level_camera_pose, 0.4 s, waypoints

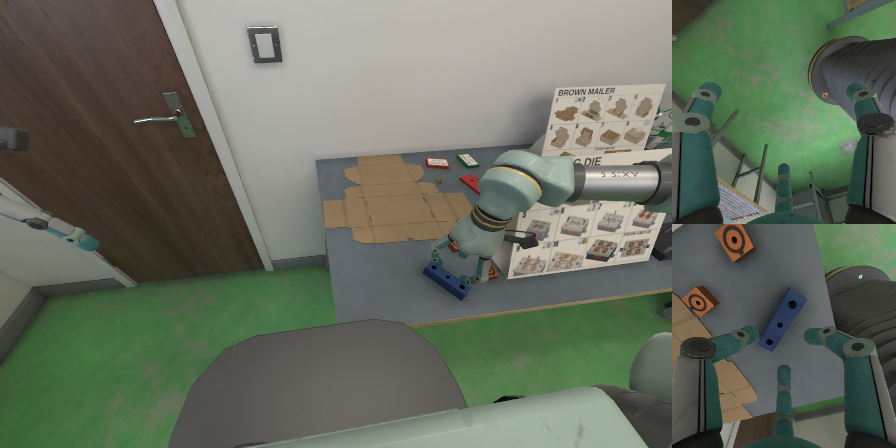R 274 468 295, -1 100 0, -71 0 -71, 57, tips 0 -41 146, 30 17 145, -30 17 145. L -423 260 188, 0 100 0, 99 0 14, 142, tips 0 82 147, 71 -41 147, -71 -41 147. Base. Head -8 48. Camera 563, 0 74 67, 100 0 0
R568617324499600500429500429057t500500500i500500500m500500500 L394565297500600500599500514142t500500500i500500500m500500500 B500500500 E500500

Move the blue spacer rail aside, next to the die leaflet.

R570618324500600500429499430070t500498501i507505502m493505502
